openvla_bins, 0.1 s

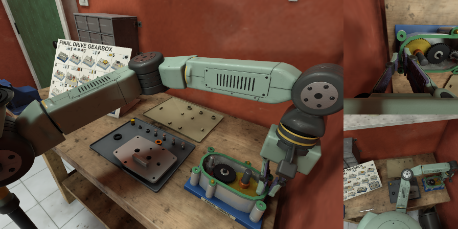R 223 166 404, -4 84 54, -82 -33 46, 11. Base. Camera 432, 4 -84 -54

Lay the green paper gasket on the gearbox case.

128 128 128 128 128 128 0 128 128 128
